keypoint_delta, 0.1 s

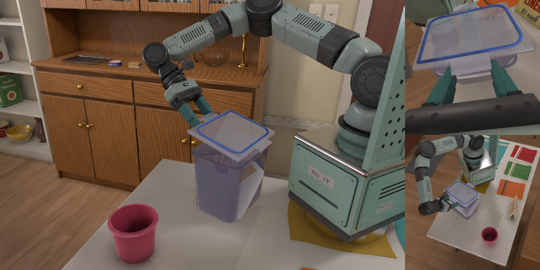R 9 322 797, 61 66 -44, -59 0 -81, 59. Camera 552, 1 42 91, 100 -1 0

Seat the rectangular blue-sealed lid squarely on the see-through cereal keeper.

R501514501494500492506500508
